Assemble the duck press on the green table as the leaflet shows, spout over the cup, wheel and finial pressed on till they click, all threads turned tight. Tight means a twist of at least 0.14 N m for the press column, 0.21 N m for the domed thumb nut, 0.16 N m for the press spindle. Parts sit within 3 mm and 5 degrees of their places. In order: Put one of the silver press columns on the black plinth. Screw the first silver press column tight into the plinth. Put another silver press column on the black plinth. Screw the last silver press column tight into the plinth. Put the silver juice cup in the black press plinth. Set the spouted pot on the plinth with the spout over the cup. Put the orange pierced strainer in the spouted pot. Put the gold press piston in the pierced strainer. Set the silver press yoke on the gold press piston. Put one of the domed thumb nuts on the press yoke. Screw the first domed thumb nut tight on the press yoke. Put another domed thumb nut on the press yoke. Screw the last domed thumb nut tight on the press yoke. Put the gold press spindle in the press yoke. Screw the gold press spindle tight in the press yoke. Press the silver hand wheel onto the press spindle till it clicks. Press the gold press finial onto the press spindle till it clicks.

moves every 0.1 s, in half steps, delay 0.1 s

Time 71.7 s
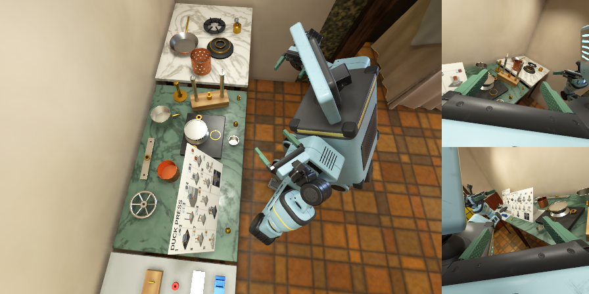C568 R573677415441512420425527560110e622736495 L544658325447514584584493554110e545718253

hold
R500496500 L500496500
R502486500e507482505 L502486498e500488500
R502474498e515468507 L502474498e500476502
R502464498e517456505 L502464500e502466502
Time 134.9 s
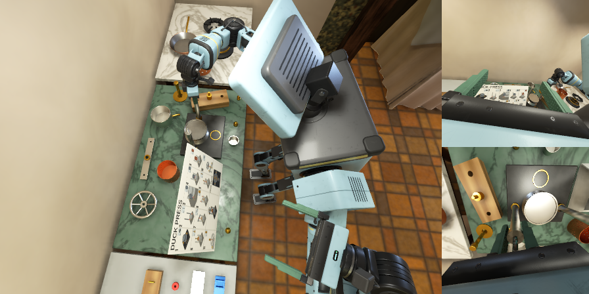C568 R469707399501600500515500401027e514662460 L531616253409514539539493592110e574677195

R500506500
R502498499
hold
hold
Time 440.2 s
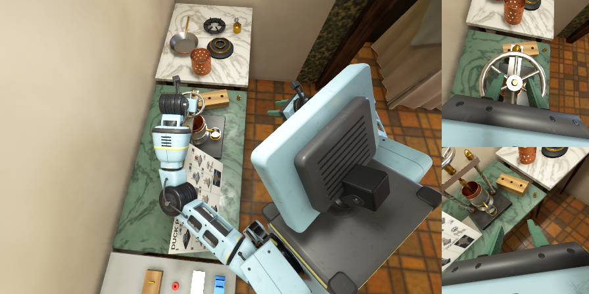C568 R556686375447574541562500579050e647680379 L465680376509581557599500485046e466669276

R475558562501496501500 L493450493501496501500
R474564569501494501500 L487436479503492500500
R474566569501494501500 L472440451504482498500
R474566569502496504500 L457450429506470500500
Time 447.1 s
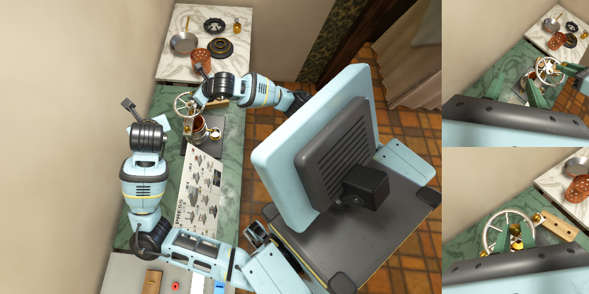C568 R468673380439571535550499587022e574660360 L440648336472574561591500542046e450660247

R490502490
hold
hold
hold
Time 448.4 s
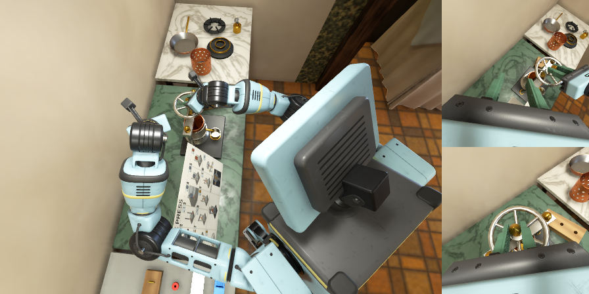C568 R465677377439571536550499587022e571662357 L440648336472574561591500542046e450660247

R499512501
R500510500
R500508500
R499510501500500500500
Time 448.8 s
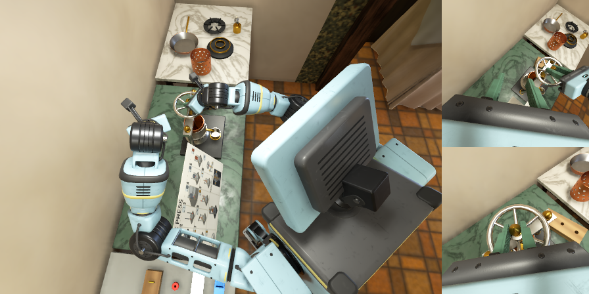C568 R465678377439571536549499587022e572663357 L440648336472574561591500542046e450660247

hold
R499500501
hold
hold
hold
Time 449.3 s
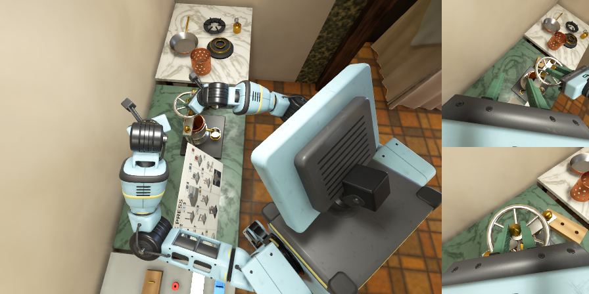C568 R465678377439571536549499587022e571662357 L440648336472574561591500542046e450660247

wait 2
R500502500
R500506500
R499512501
R499516501
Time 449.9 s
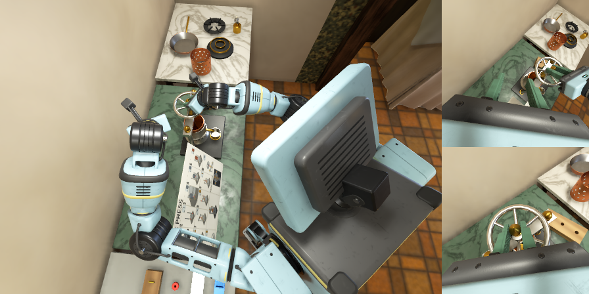C568 R465678377439570536549499587022e572663357 L440648336472574561591500542046e450660247

R499520501
R499524501
R499528501
R499530501
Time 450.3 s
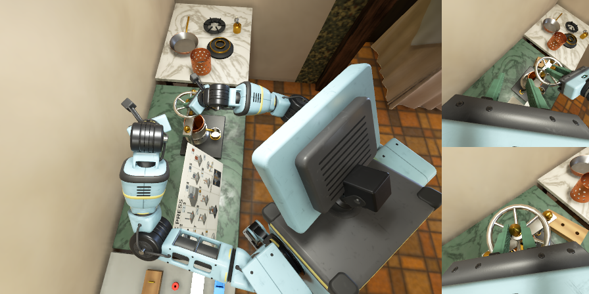C568 R465679377438569536549499587022e572664358 L441648336472574561591500542046e450660247

R499536501
R497502503500500500500
R499502501498500496500
hold
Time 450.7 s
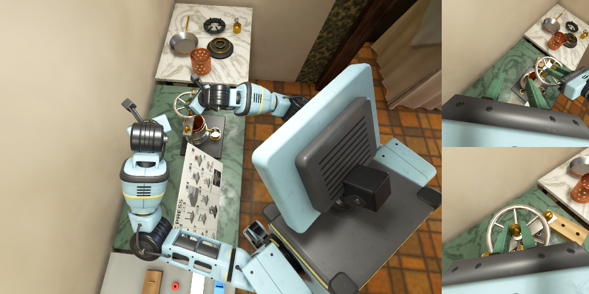C568 R465679377437569536549499587022e572664358 L440648336472574561591500542046e450660247

L500498500
R499502501
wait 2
R499502501499500499500
R499500501
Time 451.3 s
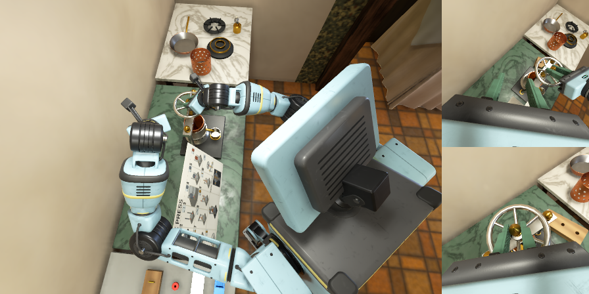C568 R465679377438570536549499587022e572663358 L440648336472574561591500542046e450660247

R499498501500500497500
R499496501
R499494501
R499492501
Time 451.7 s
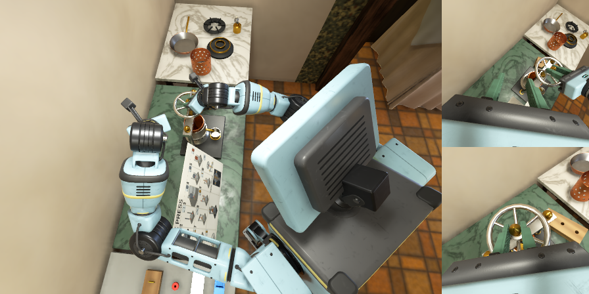C568 R465679377439571535549499587022e571662357 L440648336472574561591500542046e450660247

hold
R500500500500500500500
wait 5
R499500501501500501516
hold
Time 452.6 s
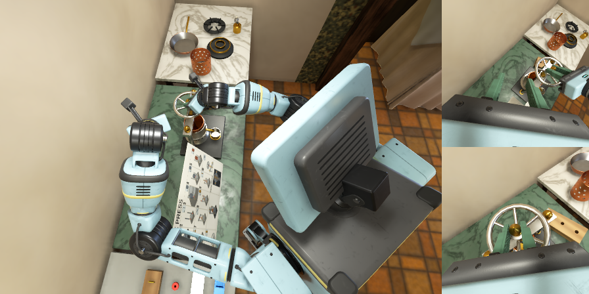C568 R465679377439571535549499587023e572663357 L440648336472574561591500542046e450660247

hold
hold
R500500500
R501490499
R503476497
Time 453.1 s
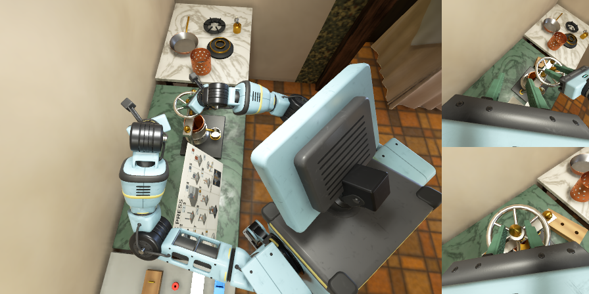C568 R465679377439571536549499587038e572663357 L440648336472574561591500542046e450660247

R506458497
R511446494500500500509
R535444483
R563450474500500500514
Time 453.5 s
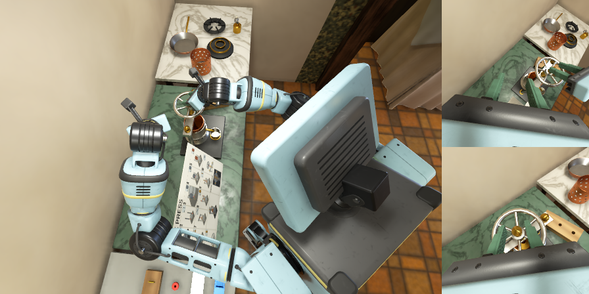C568 R467669376439571536549499587047e573657359 L440648336472574561591500542046e450660247

R582460468
R587468463499500499509
R582472465
R574476468499500499503
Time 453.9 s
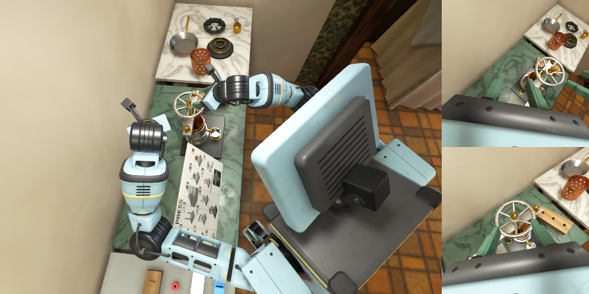C568 R484660368439570536549499587067e584658368 L440648336472574561591500542046e450660247

R554484477
R534490488
R515496492
hold
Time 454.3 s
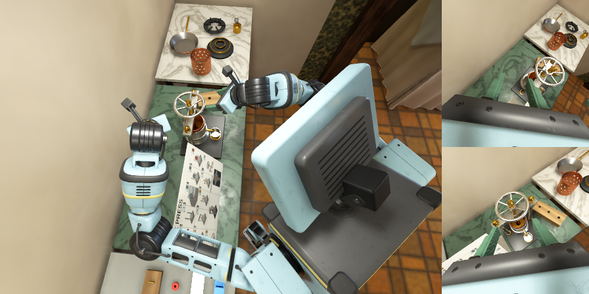C568 R494656364439571535549499587070e587658371 L440648336472574561591500542046e450660247

R500502500
hold
hold
R500500500
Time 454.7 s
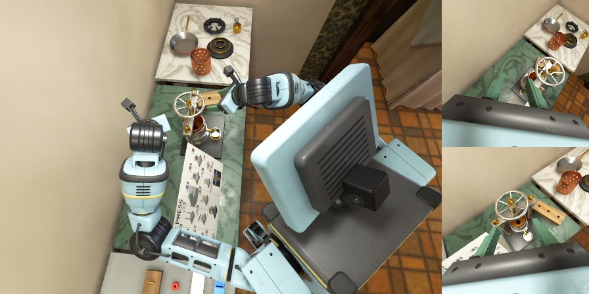C568 R494656363439571535549499587070e588658371 L440648336472574561591500542046e450660247

hold
hold
hold
hold
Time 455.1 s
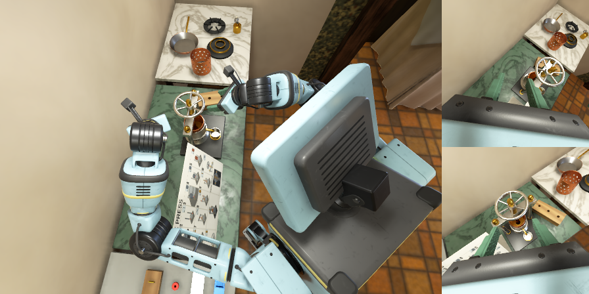C568 R494656363439571535549499587070e588658371 L440648336472574561591500542046e450660247

done
